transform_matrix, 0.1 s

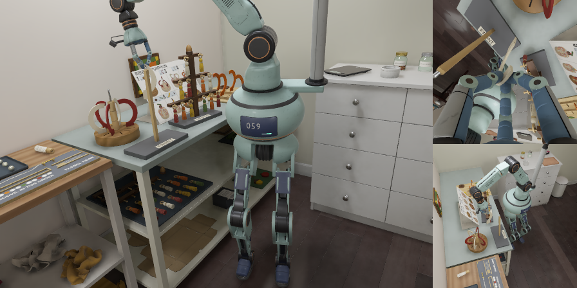R 40 -477 1074, 10 26 -96, -99 -2 -11, 0, tips 0 -11 146, 6 4 144, -4 4 146. Base. Camera 1241 202 1283, -87 -28 -40, -28 96 -7
matrix: 0.044 -0.994 0.101 0.040 -0.965 -0.016 0.263 -0.477 -0.260 -0.109 -0.959 1.074; gripper: 0.000; thumb: 0.000 -0.011 0.146; index: 0.006 0.004 0.144; middle: -0.004 0.004 0.146
base: 0.000 0.000 0.000

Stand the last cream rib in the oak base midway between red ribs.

matrix: -0.056 -0.993 0.100 0.064 -0.960 0.081 0.268 -0.521 -0.274 -0.081 -0.958 1.048; gripper: 0.006; thumb: 0.000 0.005 0.137; index: -0.011 -0.006 0.132; middle: 0.014 -0.008 0.131
